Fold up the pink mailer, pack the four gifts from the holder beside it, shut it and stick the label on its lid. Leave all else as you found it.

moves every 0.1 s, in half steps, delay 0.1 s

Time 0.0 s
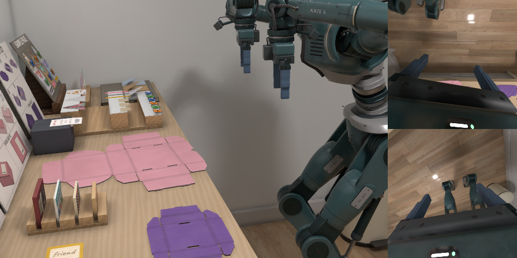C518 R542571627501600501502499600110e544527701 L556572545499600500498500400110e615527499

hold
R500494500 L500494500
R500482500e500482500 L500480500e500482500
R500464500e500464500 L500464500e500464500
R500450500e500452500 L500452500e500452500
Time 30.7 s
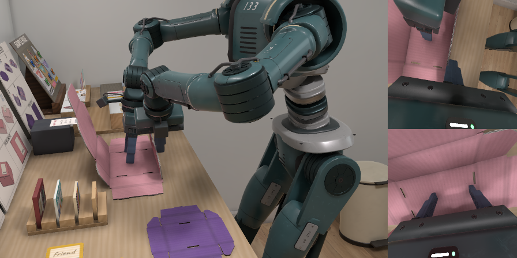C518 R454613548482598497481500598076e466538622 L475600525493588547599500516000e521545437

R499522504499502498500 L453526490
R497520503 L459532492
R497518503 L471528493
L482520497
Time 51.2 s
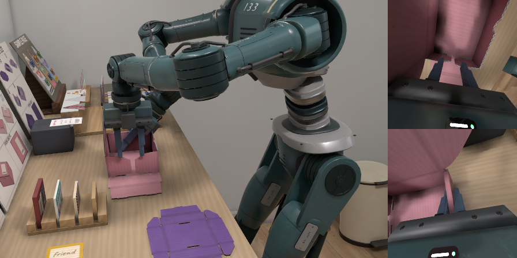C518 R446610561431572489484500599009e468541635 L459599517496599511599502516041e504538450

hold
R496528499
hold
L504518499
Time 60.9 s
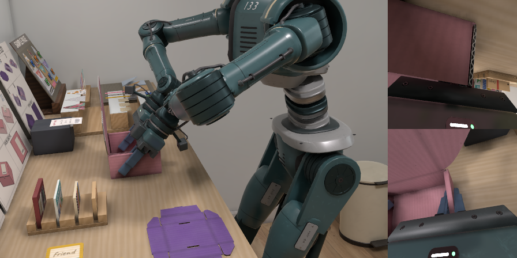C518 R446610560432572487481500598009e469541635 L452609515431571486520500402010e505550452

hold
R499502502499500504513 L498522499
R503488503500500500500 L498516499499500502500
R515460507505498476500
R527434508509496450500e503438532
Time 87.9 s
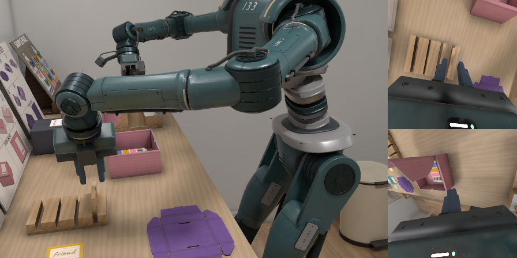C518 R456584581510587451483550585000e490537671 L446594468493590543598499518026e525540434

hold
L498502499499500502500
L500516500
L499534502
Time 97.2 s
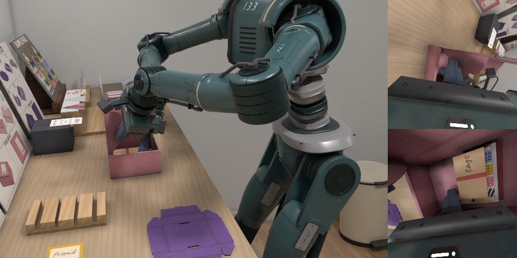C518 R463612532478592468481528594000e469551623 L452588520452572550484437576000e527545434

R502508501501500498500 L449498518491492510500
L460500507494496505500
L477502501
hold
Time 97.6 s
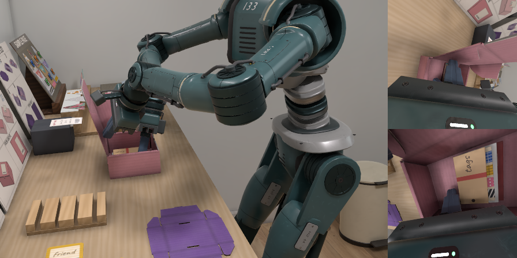C518 R463612532478592468481528594000e469551623 L444587523445572543484441579000e518546439

L504502499500502500500
L547502498509508492500
R502504501 L589502490518516482500
R502492501 L598498467524522476500
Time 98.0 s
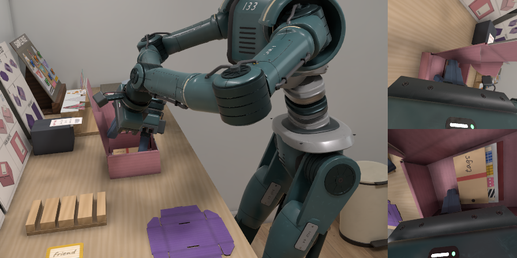C518 R463612532478592468481528594000e469551623 L449588523450572547485439577000e520546438

R503472503501500498500 L583490448520526477500
R505432516497498489500 L553468451497532491500
R509400538494496477500 L529452465471538506500
R505400566492494472500 L516444476456542514500e481458500
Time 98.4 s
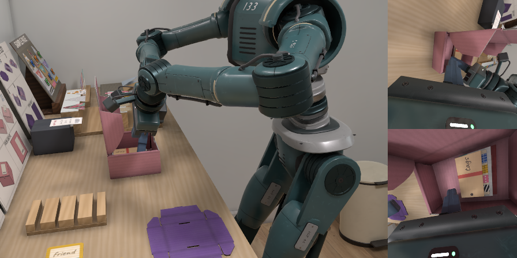C518 R464603534483593467482530594000e468547625 L464583514468574559494437577000e535541429

R500420590492494472500 L511448476456538514500
R492446608492496472500 L507468483472524508500
R485468619492496470500 L501482496486514504536
R460486611492494470500 L493464517485530502500
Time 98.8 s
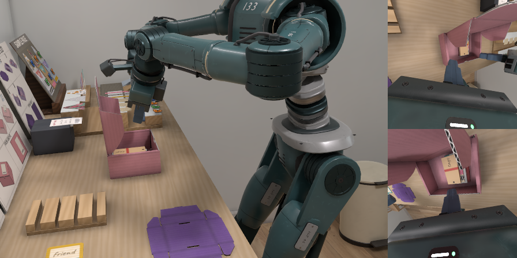C518 R463588553503592461486539591000e472540646 L466575510473585545517458589000e532534430

R432498592492494470500 L485430535475552501500
R405510552492494470500 L480410544470566501500
R389518514492494470500 L478410545468568501500
R398524477493494475500 L469430545470564501500
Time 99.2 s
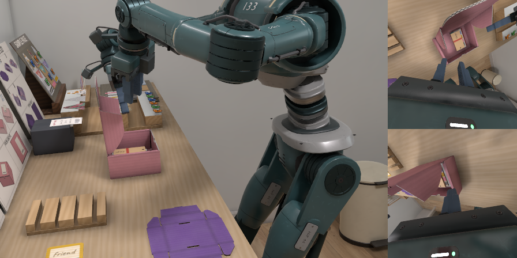C518 R445588569526586456492548587000e476542653 L463558518490593535555476580036e513526441

R412528459494496477500 L460448548474558503500
R446536437494496477500 L448470553475558501500
R486548410493496475500 L434486557472562502500
R518550407496496480500 L422498562470566503500
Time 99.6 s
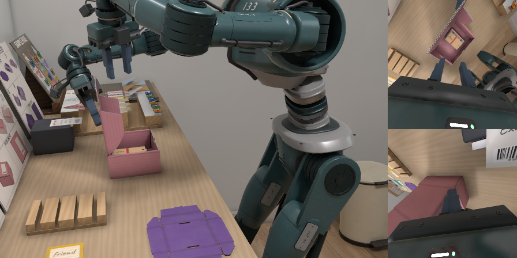C518 R433594559541578453497553585000e470545635 L454550527500598521581488557036e499519455

R529538432 L416502562468568503500
R523520465 L435502549474554503500
R510508486 L467502525
R504502495500502500500 L491500503497506503500
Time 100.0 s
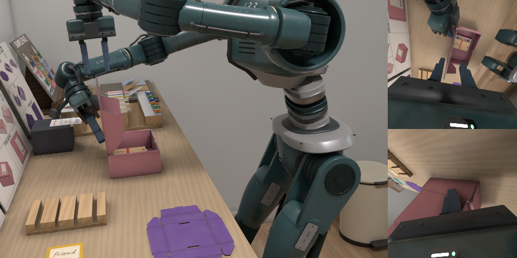C518 R438600547546575452499554584000e468550622 L440551539504600501598496520036e487513482

hold
hold
L498526506495500530500
L498548506488500559500
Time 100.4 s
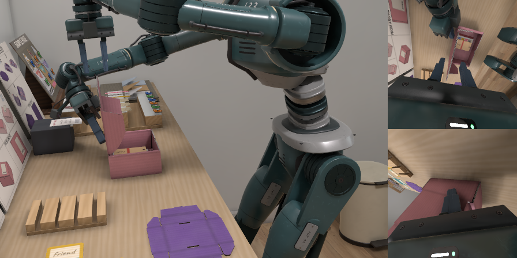C518 R438601547546575452500554584000e468551622 L440551539501600500598499520036e487513484

L497552503484500581487
L487534500481500595500
L484518499479502602500
L490510499479502602500
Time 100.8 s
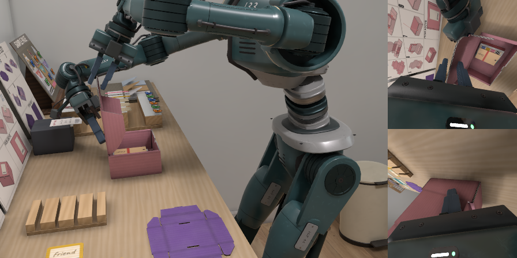C518 R438601547546575452500554584000e468551622 L437560539437576486574565515023e490513474

L501512502479502602505e483506541
L521528506481502597500e474500592
L537550509484502579500e472502625
L543582511493502529500e482504607
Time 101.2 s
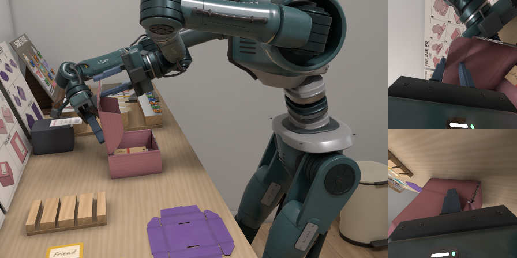C518 R438600547546575452500554584000e468551622 L440562540404520480520598505031e487512483

L533590508505500478506e496494555
L523576501513498431500e510472476
L523550501517498403513
L534504504519498397500e529462398
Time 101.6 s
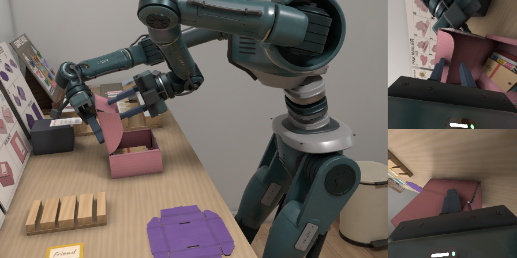C518 R438600547546575452500554584000e468551623 L447579541415550482549587510046e487508490

L543464509519498403500e530474409
L521428506519498410500
L490404499519498412500
L464412495517500424500
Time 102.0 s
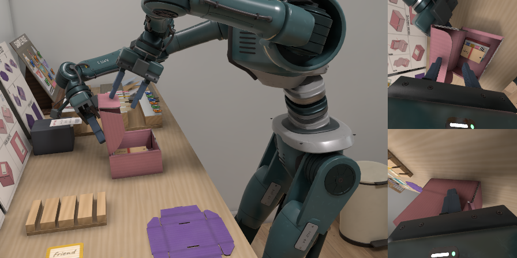C518 R438600547546575452500554584000e468551623 L452569542457590490588544518050e491504477

L448440492515502438500
L442468491511502449500
L456504493507500471500
L482542497502500494500
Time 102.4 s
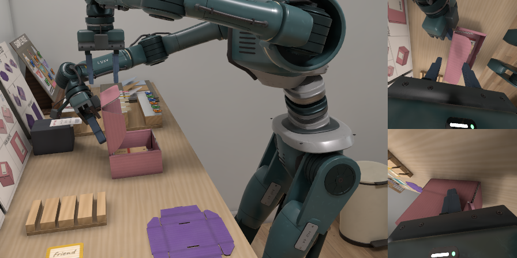C518 R438601547546575452500554584000e468551622 L442558540499600500598501520050e490506480

L532560506
L575558515499500504494
L591564517498500506500
L581572514498500514486
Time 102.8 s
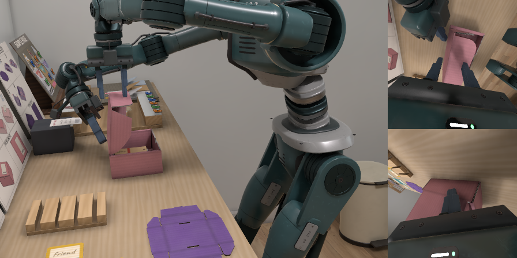C518 R438600547546575452500554584000e468551622 L451569542498600500598502520043e489510478

L558572509493500531500
L534568504489500549500
L512556502487500555500
L496544499491502551500
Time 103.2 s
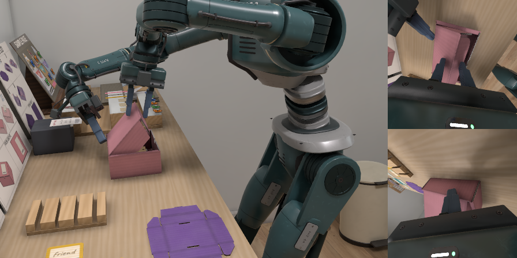C518 R438600547546575452500554584000e468551622 L462583544472596494594529519033e490511476

L492540500492500541500
L498542499494500527521
L508536502499500502500
R499498502 L514524502506500475500e501512490
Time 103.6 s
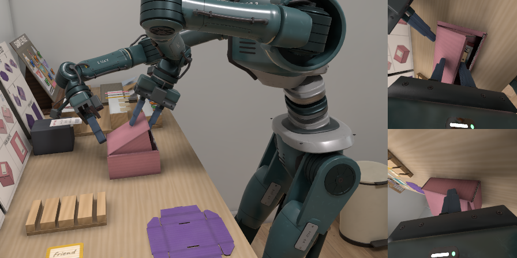C518 R438600547546575452500554584000e468551622 L462591544449585490584552517038e487512481

R491468522 L518518503507498456500e504508480
R480436544498502501530 L518516503509498449500
R479436554477518506500e514486592 L517518505510500447500
R490458547457538510500 L510518503511500451500
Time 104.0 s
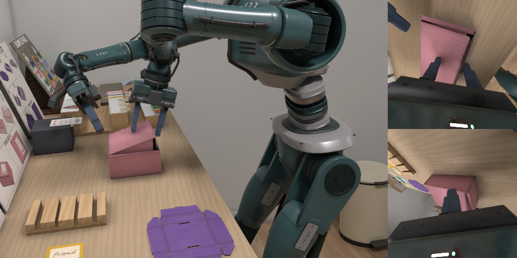C518 R435592552544574450501556583003e468548626 L466595545477597495595524520054e488515478

R498472547446552513500 L503516503507500464500
R498470547441556513500 L501514502505500478500
R495468551441554513500 L499510502504500489500
R495468551441552513500 L500502500
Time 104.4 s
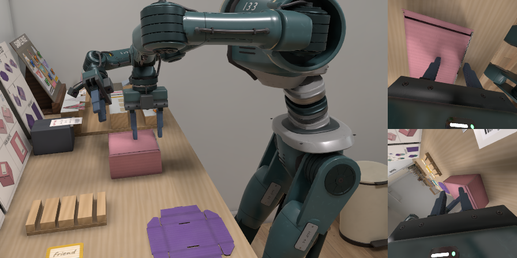C518 R434586562513550415519583552030e481554655 L467598545498600500598502520054e488521476

R495468551443552514500 L499476496
R494472553445552515500 L501444490
R489486551467556513500 L488428478
R480508546496560505500e562502536 L474434463498500499460
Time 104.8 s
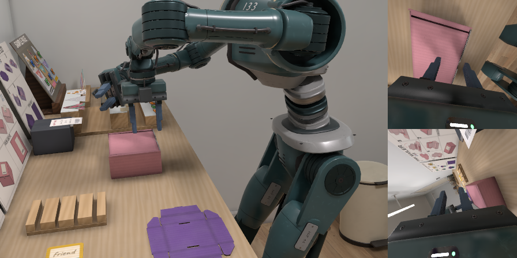C518 R433580573474514404521597509030e503564672 L467591544500600501598500520054e489519475

R479512533508552500500e529476530 L469454459498500499460
R485506521508538502500e504462522 L475476467500500500460
R490504514506526502500 L482492476500500500460
R490504512504522501500 L484494478500500500465
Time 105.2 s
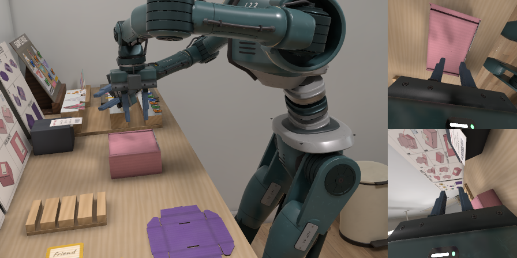C518 R430581579443518420522597506030e510557679 L461582536500600500598500520026e492514469

R491506514504522499500 L484496478
R491506516506524500500 L482496478
R482512524508538500500 L471492464
R477526528513554500500 L461490450
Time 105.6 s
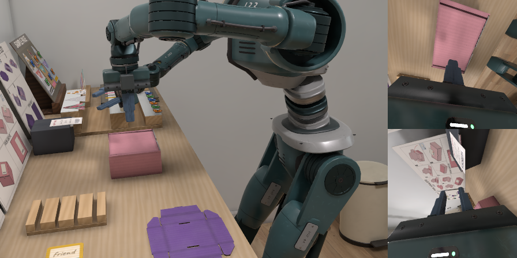C518 R428582582431520430522597505030e506548680 L458581532500600500598500520000e493514467

R477534522517564499500 L467492458
R478536512520568498500e431528439 L485496481
R480534504518568497500e413528415
R482530499517568499500e404520395
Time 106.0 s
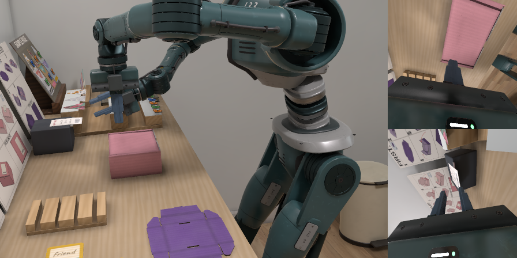C518 R423589586408526470526596506030e496550673 L453580525500600500598500520000e494515463

R490520497512546502500e433514417
R497506497506520502500e471504460
R499500502500506500500
hold
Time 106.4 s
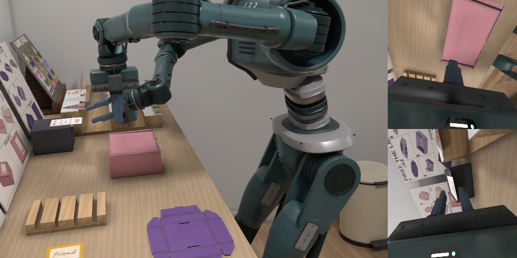C518 R421592586404527497527596506030e483552658 L453580525500600500598500520000e494515464

R498500499
R483510495e489492488
R462518488500500500490e478488475
R452516485e475484472
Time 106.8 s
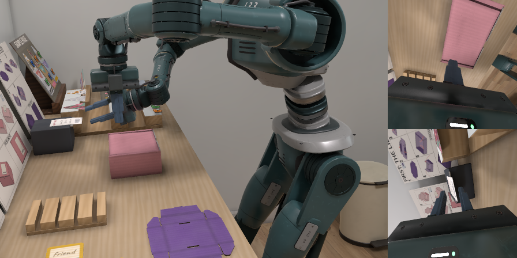C518 R417594585404527498527596506027e480551655 L453580525500600500598500520000e494514464

R457508489e477478474
R473500494e484482483
hold
hold
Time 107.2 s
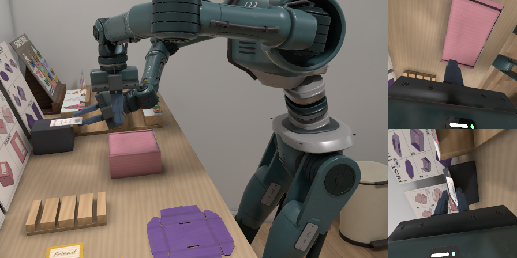C518 R411595583404527498527596506020e477548652 L453580525500600500598500520000e494514464

R500500500500500500480
hold
R500500500
hold
hold
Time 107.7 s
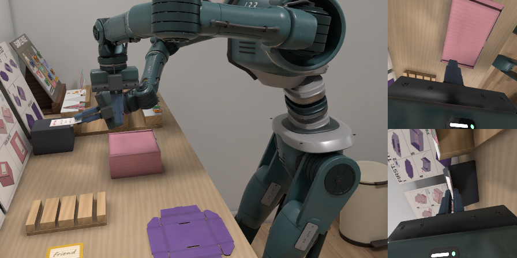C518 R411595583404527498527596506001e477548652 L453580525500600500598500520000e494514464

R502494501
R504486501
R511470504e499476510 L500500500
R522460505e496462511
